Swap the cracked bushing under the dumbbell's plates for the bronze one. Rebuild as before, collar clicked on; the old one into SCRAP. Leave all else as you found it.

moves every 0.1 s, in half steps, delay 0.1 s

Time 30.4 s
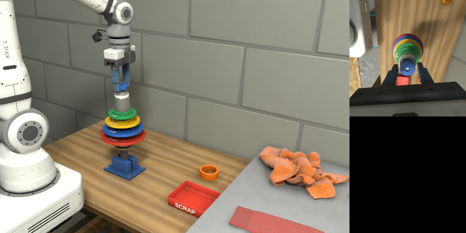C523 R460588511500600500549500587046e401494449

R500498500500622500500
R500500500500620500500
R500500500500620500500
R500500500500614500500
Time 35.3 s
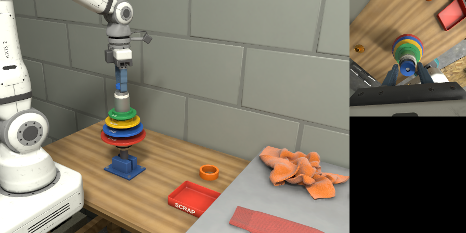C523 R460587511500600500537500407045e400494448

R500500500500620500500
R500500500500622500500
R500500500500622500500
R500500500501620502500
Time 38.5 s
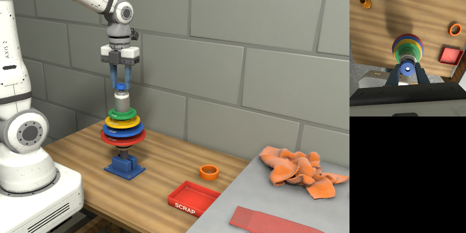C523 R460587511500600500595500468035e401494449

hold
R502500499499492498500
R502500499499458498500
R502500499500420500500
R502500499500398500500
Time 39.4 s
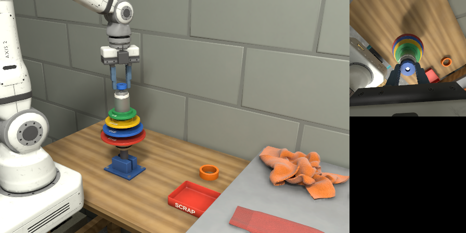C523 R460587511500600500588500548034e400494448

R502500499500392500500
R502500499502392499500
R502500499502392499500
R502500499502390499500
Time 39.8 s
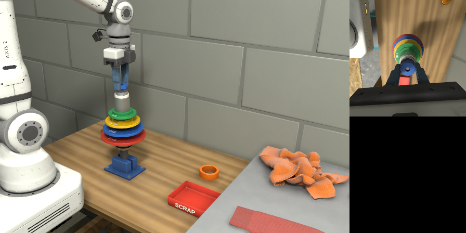C523 R460587511500600500532500595034e400494448

R502500499502390499500
R502500499502392499500
R503500501502392499500
R503500501502392499500
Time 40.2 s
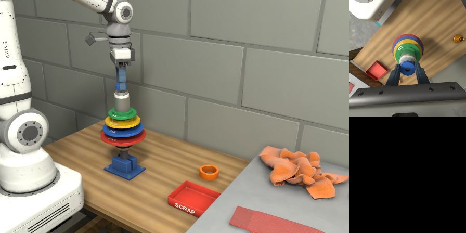C523 R460587511500600500459500591034e400494448

R503500501500390500500
R503500501501390502500
R503500501501390502500
R503500501501388502500
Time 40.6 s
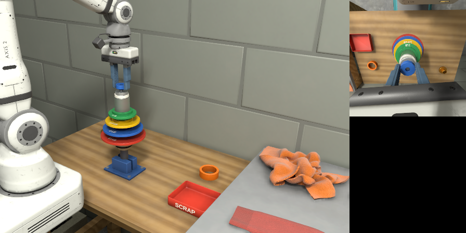C523 R460587511500600500408500539034e400494448

R501498502501382502500
R501498502501380502500
R501498502501378502500
R500496500501378502500
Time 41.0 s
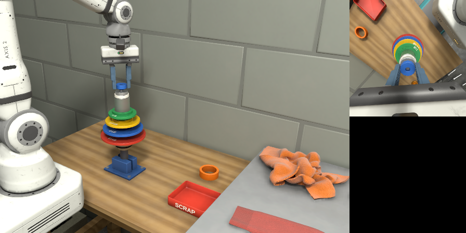C523 R460587511500600500407500462034e400494448

R500496500500378500500
R500494500500380500500
R500494500500380500500
R500494500500380500500
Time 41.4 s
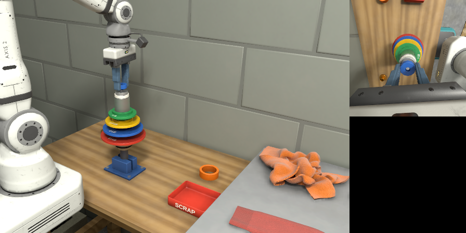C523 R460587511500600500466500406034e400494448

R500494500500386500500
R500492500500426500500
R500496500500468500500
hold
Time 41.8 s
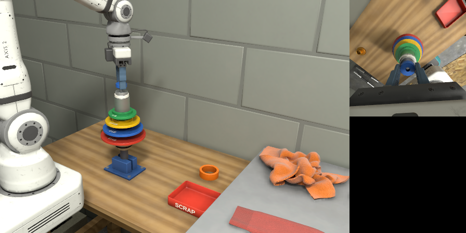C523 R460586511500600500538500407034e400494448

hold
hold
R500486500
R502470499
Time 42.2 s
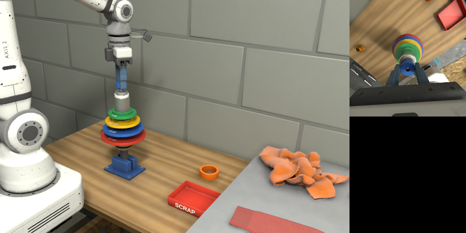C523 R460586511500600500539500408034e400494448

R512464497500502500500
R527474497500504500500
R553502497498506501500
R576530494498508501500
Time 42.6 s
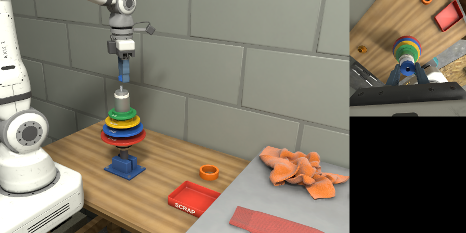C523 R464580511500600500537500407034e400494448

R586558494500510500500
R584574493500512500500
R578584494499512498500
R573592493499512498500
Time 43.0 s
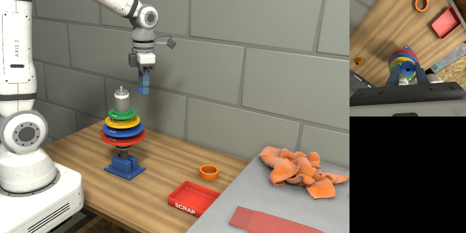C523 R480592510499600500530500405034e411495457

R567596494501512497500
R563598495501512497500
R559600497501510497500
R557602496499510498500
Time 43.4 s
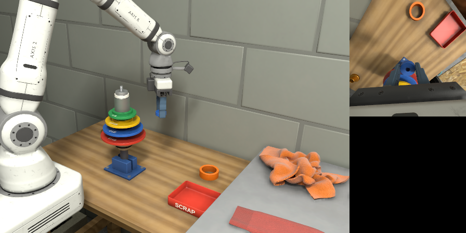C523 R495614509500600500522500402034e431500469

R552604496500512500500
R550606496500512500500
R546606496500512500500
R544606497501512497500
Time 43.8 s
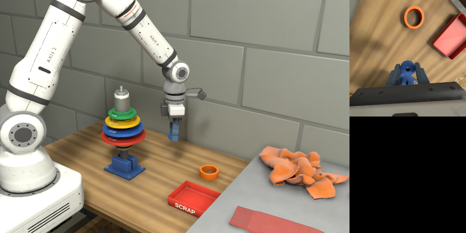C523 R504632508499600500515500401034e445506475

R540606496501512497500
R533602497499510498500
R521584498500506500500
R509562501
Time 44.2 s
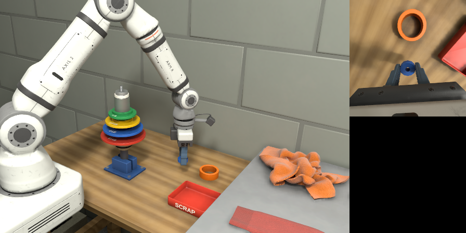C523 R511653507500600499507500400034e461518481

R504540498
R502528499
R500518500
R498512501
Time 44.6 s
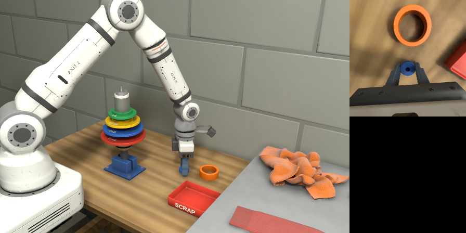C523 R512662507500600500507500400034e467524483

R498506501500502500500
hold
hold
R500502500500500500524
R500500500
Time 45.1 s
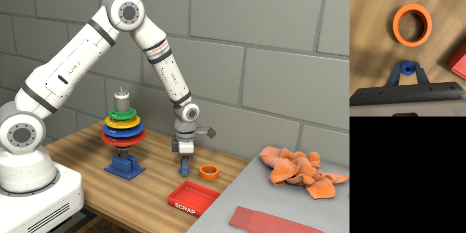C523 R512662507500600500506500400034e468525484

R500498500
hold
hold
hold
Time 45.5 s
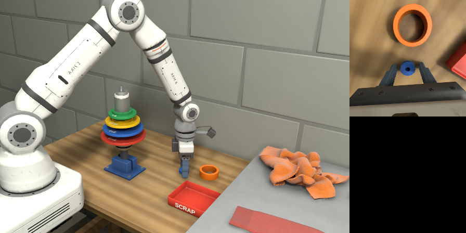C523 R512662507500600500506500400058e467525484

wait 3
R498482501
R497462499
R496428500500496500500
R491402499500492500504
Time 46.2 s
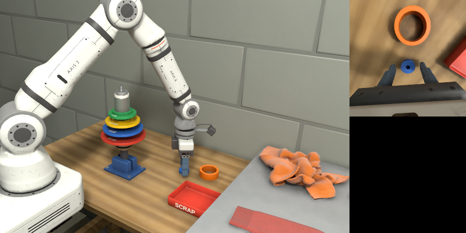C523 R512658507500600500506500400058e466523483

R479386502500490500500
R467384503500490500500
R456388503500488500500
R450390504500488500500
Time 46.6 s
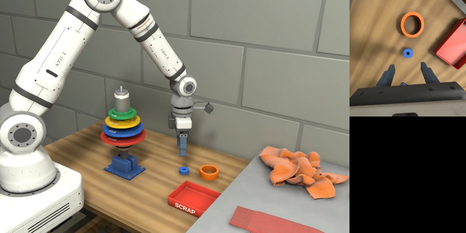C523 R508638508500600500512500401062e452511477

R443394504498488501500
R440396506498488501500
R435398505501488502500
R430402503501488502500
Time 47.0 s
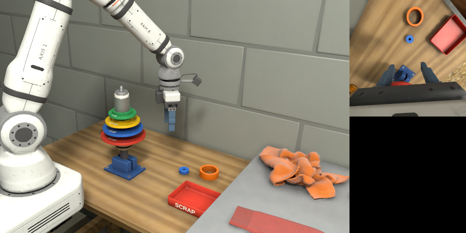C523 R496613509501600500522499402062e429499468

R426406505501488502500
R422410506500488500500
R416414507500488500500
R412420506499488503500
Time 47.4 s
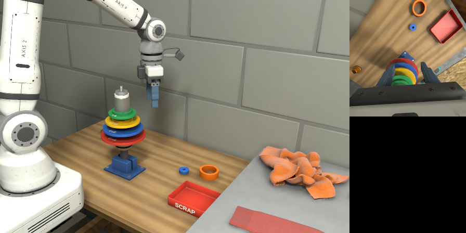C523 R483597509501600500529500404062e416495460

R410432507499488503500
R414448506501490502500
R432480504500492500500
R458510504
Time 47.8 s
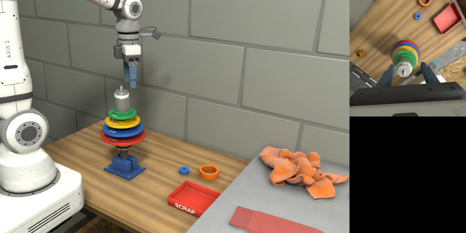C523 R465583511501600500537500407062e401494449

R484534504499498503500
R496542502
R499536498
R500524500500500500460
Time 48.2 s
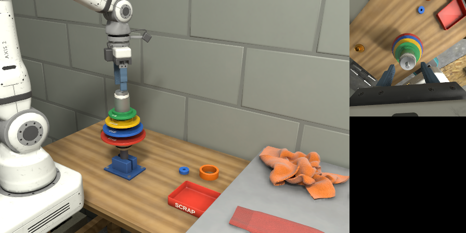C523 R460587511500600500539500408062e400494448

R501510502502500499460
R500504500500500500460
R500502500500500500460
R500500500500500500460
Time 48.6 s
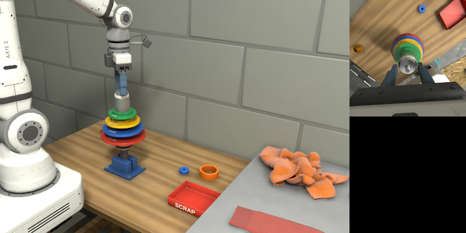C523 R460591511500600500538500408043e401494449

R500500500500500500490
R500500500500500500490
R500500500500500500490
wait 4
R500484500
R500466500
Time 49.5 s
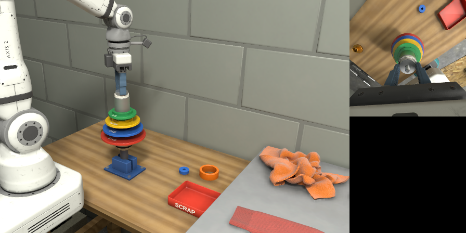C523 R460591511500600500539500408038e401494449

R502448499
R507446501500502500500
R529462507500508500500
R555486512500514500500
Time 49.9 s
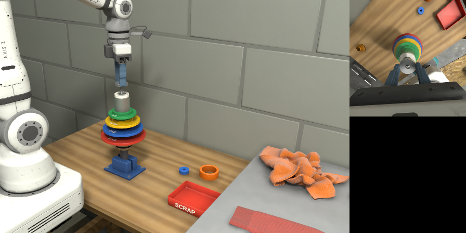C523 R460582511500600500538500408038e399494447

R580518516500520500500
R595542519500524500500
R597564520500526500500
R592576518499526498500
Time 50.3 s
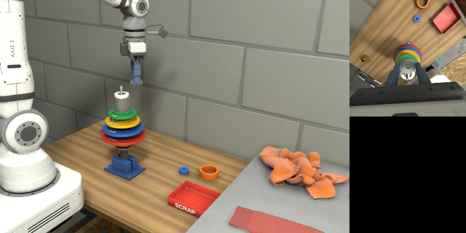C523 R474584514499600500526500404038e408494456

R585584517499526498500
R579586517501526497500
R576590516502526499500
R572594516501526497500
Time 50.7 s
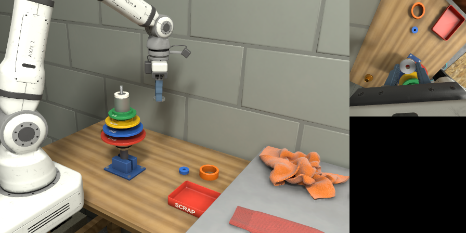C523 R491600518499600500508500400038e426498468

R568598513499526498500
R564600514499526498500
R562602513500526500500
R559602512502526499500
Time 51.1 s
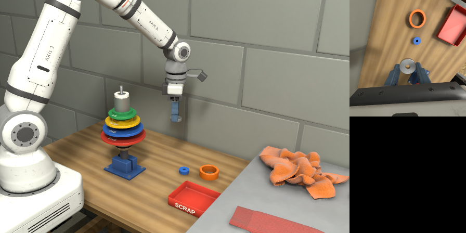C523 R507622521500600500488500401038e447509480

R557604511502526499500
R552604511499526498500
R548606510499526498500
R541602509499524498500
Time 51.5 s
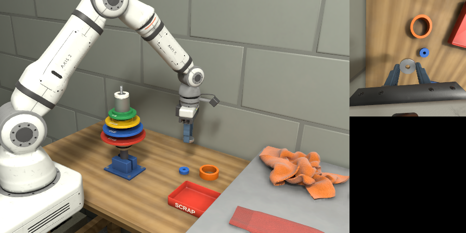C523 R517640523499600500473500404038e459518486

R526586504502518499500
R512564502
R503542501500504500500
R500530500
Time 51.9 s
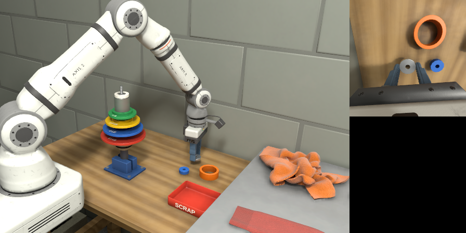C523 R522658524500600500461500408038e469530491

R501518502
R498510501
R500504500
hold
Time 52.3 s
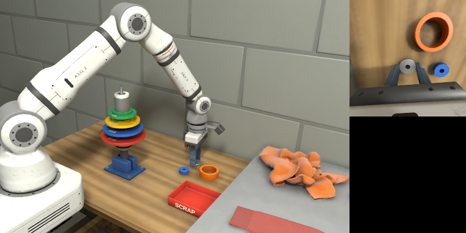C523 R523662524500600500460500408038e471533492

hold
R500502500500500500524
R500500500
hold
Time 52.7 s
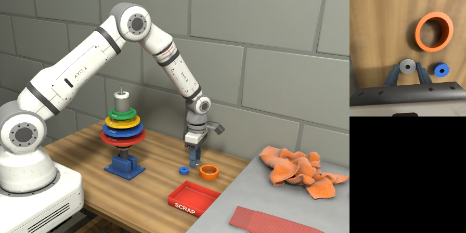C523 R523662524500600500460500408046e471533492

hold
hold
hold
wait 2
R497482499
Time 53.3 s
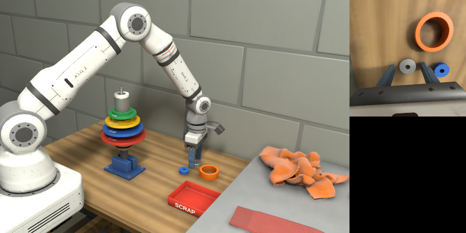C523 R523662524500600500460500408062e471533492

R497464499
R496448502498500496500
R492442506496502495528
R475428517489506489500
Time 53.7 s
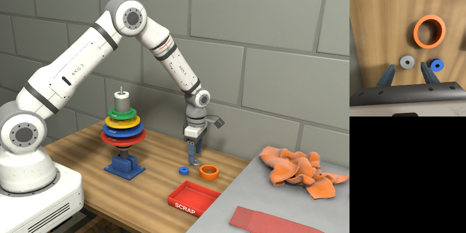C523 R522655524501600499460500408062e468529491

R458416524485508485500
R444410532483510479500
R437412531483510479500
R432416530483510479500
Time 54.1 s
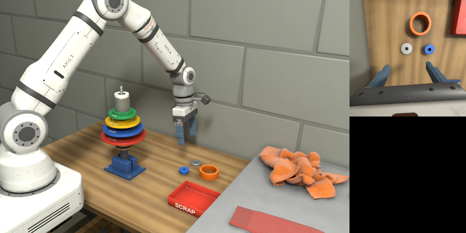C523 R513638529512599489455496411090e455519491

R429418527483510479500
R424420525482512477500
R420420520482512477500
R416424518483510479500
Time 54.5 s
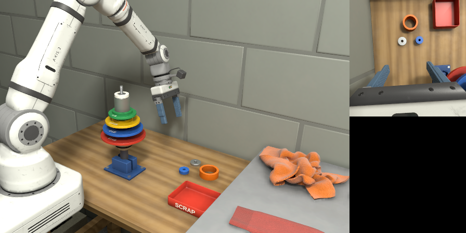C523 R499622535526594476447493415090e439510492

R412428513484510478500
R408434508484510478500
R404436503484510476500
R403442495484510476500
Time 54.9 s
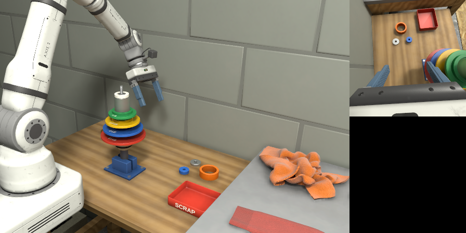C523 R481607537538585464441493420090e425505490

R400450488484508476500
R397460476486508476500
R397470465486508476500
R408486452486508478500
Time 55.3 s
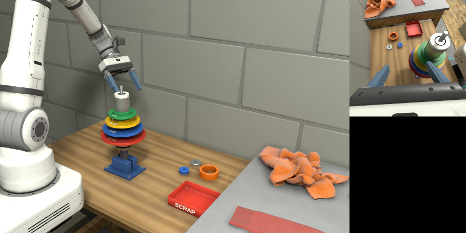C523 R461598534550573454435496424090e414501487

R430500442488508481500
R469514441490506487500
R503522445494504490500
R535528444
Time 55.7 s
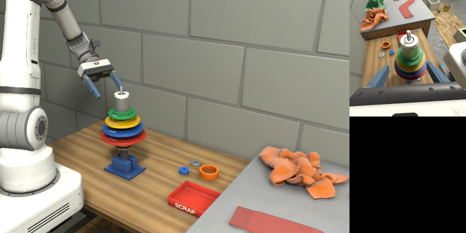C523 R449598523557563447432500427090e407500484

R552530444
R551528451
R539522464
R523514477
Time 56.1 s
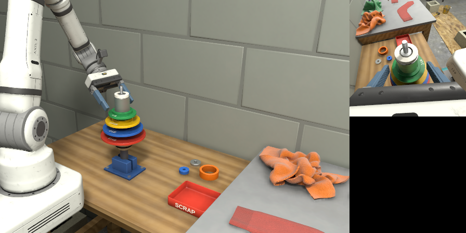C523 R459604513557562446431500427090e410499482

R514506486500500500460
R508502492500500500460
R504500498500500500460
R502500499500500500460
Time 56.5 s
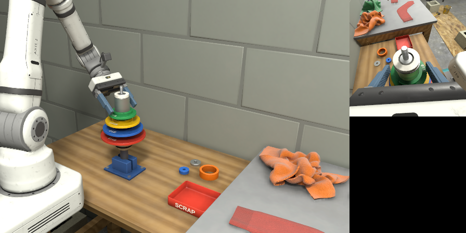C523 R461605510557562446431500427081e412499482

R500500500500500500460
R500500500500500500460
R500500500500500500490
R500500500500500500490
R500500500500500500490
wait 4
R500484500
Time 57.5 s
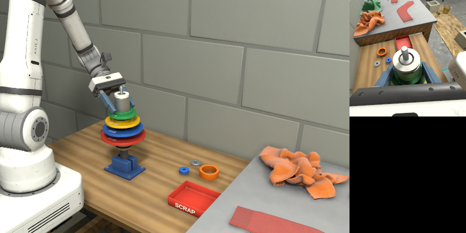C523 R461605510557562446431500427066e412499482

R500464500
R500434500
R500414500
R498402501
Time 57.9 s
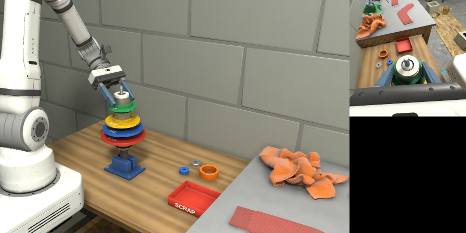C523 R462597510557562446431500427066e410498477

R497402499
R500410500
R502422506
R505442528498498501500
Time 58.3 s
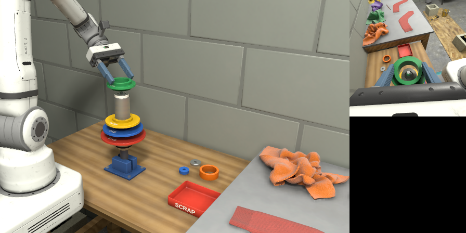C523 R461578510557562446431500427066e407495465

R510464554500496500500
R516494584499494498500
R520520600499494498500
R520544604500492500500
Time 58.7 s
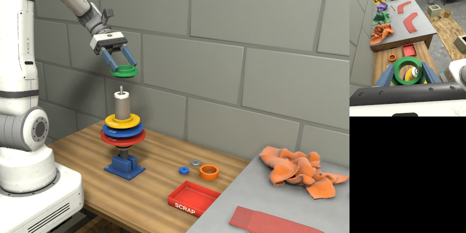C523 R464573522558562448433500425066e408496469

R518562596500492500500
R516578584500492500500
R514588576500492500500
R512596566502492499500
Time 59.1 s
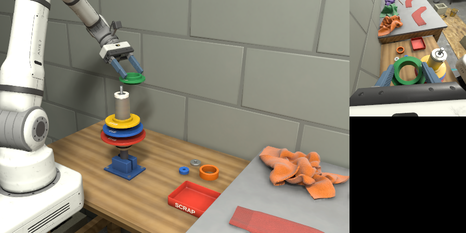C523 R467586541561562450437499422066e412502489

R510602556502492499500
R507606549500492500500
R507610543500492500500
R506612534500494500500
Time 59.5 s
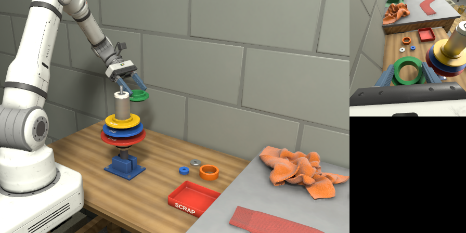C523 R469607552563562453441499419066e416511506

R504612526500494500500
R504614520500492500500
R502614516500492500500
R503614512500492500500
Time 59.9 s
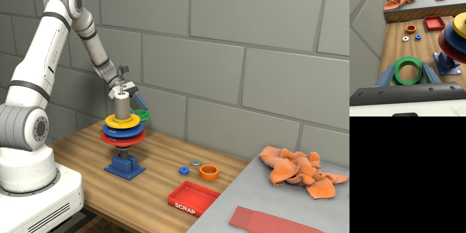C523 R470630557566562457445499416066e418523520

R501608508500494500500
R500590504500494500500
R499566503
R498544501
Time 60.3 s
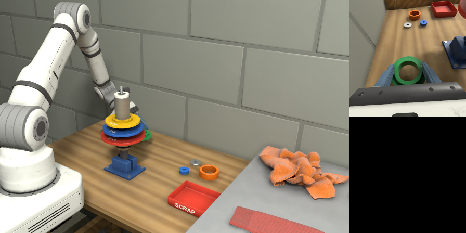C523 R471650559567562459449499414066e421536531

R499528498
R499516498
R499508498
hold
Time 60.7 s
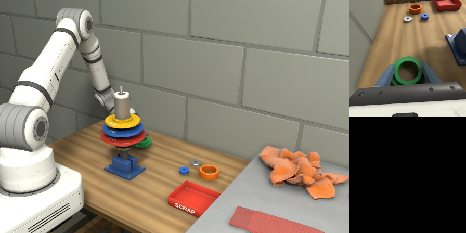C523 R471656559567562459449499414066e421541534

R500502500500500500500
hold
hold
R500502500500500500524
R500500500
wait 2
